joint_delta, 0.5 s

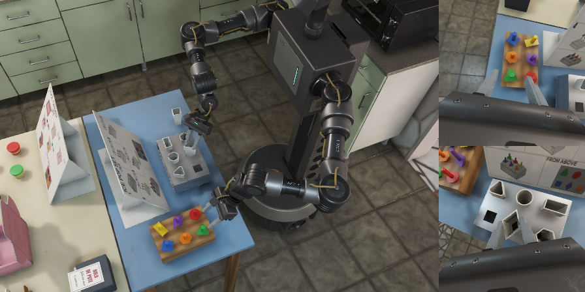R joints 88 3 -98 93 -60 -31 -41, 573 75 140, 47 32 -82, 57 -82 1, 31. L joints 78 63 -74 101 -65 -24 -62, 620 437 186, 59 -1 -81, -3 -100 0, 57. Torso joints 748. Camera 819 1013 1501, -21 -53 -82, -94 35 2

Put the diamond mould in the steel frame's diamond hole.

R452501470472559470448491 L501500500500499500500500
